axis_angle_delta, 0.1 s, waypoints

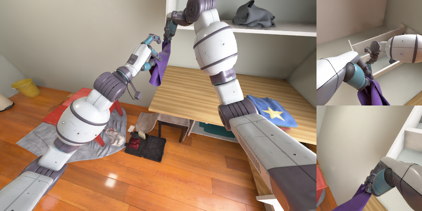R 947 -53 1179, 37 26 -89, 86 26 44, 0, tips 20 46 154, 31 61 154, 7 61 153. L 726 5 1147, 75 -54 -38, -30 23 -92, 20, tips 12 -56 150, 30 -62 155, 6 -130 154. Base. Head 0 46. Camera 228 0 1352, 69 0 -72, 0 -100 0

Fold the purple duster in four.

right position: -0.6 0.0 0.9; rotation: 0.01 1.00 0.08 1.7; thumb: 0.5 3.2 -1.3; index: -0.3 -2.0 -0.9; middle: 0.0 -0.6 -0.3
left position: -0.3 -0.2 -0.2; rotation: -0.34 -0.93 -0.11 2.8; gripper: 0.5; thumb: 1.3 -2.2 -1.0; index: -0.2 2.1 -1.0; middle: 0.0 0.0 0.0
base: 0.0 0.0 0.0
head: 0.8 -0.1
